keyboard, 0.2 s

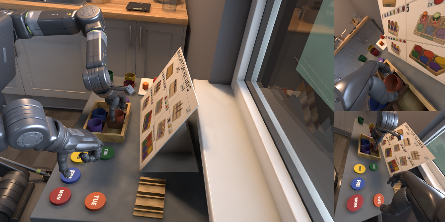R -176 500 467, 0 100 0, 60 0 80, 62, tips 15 8 124, 24 85 126, 6 85 126, -10 40 66, -21 39 59. L -142 590 821, 0 100 0, -27 0 -96, 48, tips 15 -12 125, 24 -76 125, 7 -74 126, -10 -42 56, -22 -42 51. Base. Camera 641, 5 56 82, 100 -8 0

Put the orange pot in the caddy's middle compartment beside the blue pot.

L> r4 z6 thumb 0 3 0 index 0 -4 0 middle 0 -5 0
